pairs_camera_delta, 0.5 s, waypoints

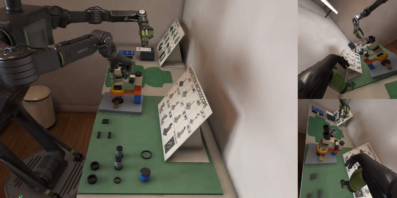R -127 -91 1033, -7 84 54, 63 -38 68, 44, tips 15 17 124, 24 76 125, 6 77 125, -10 40 66, -21 39 59. L -27 -330 1439, 6 100 5, -21 -4 98, 51, tips 15 -14 124, 24 -80 125, 6 -80 125, -10 -41 66, -21 -39 59. Base. Camera 778, 6 -84 -54

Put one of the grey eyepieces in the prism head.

R: position x=+5 y=+183 z=-79 rotation rx=-0.2 ry=+2.3 rz=+2.2 grip=+1 thumb thumb_x=+0 thumb_y=+0 thumb_z=+0 index index_x=+0 index_y=+0 index_z=+0 middle middle_x=+0 middle_y=+0 middle_z=+0 ring ring_x=+0 ring_y=+0 ring_z=+0 little little_x=+0 little_y=+0 little_z=+0 | L: position x=+0 y=+0 z=+0 rotation rx=+0.1 ry=+0.0 rz=+0.0 grip=+1 thumb thumb_x=+0 thumb_y=+0 thumb_z=+0 index index_x=+0 index_y=+0 index_z=+0 middle middle_x=+0 middle_y=+0 middle_z=+0 ring ring_x=+0 ring_y=+0 ring_z=+0 little little_x=+1 little_y=+0 little_z=+0 | base forward=+0 left=+0 turn_left=+0.0
